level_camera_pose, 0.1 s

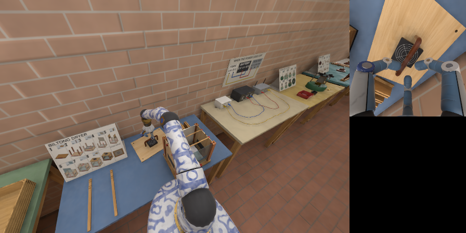R -210 797 631, -1 100 0, -61 -1 79, 32, tips 0 -24 132, 21 12 133, -21 12 132. Base. Camera 1616, 0 67 74, 100 0 0
R447699408499600500439499579032t500500500i500500500m500500500 B500500500

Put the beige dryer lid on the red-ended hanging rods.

R447700408499600500439499579032
